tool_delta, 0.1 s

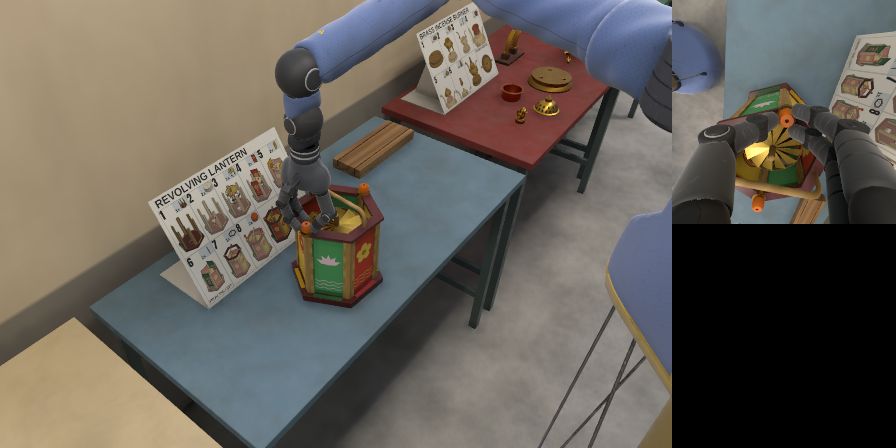R -65 832 975, 0 100 1, -87 -1 50, 14, tips 0 -18 176, 15 19 177, -15 17 177. Base. Camera 1078, 0 65 76, 100 0 0

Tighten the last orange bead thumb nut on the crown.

R500500500500500501486t500505498i500496499m500497499 B500500500
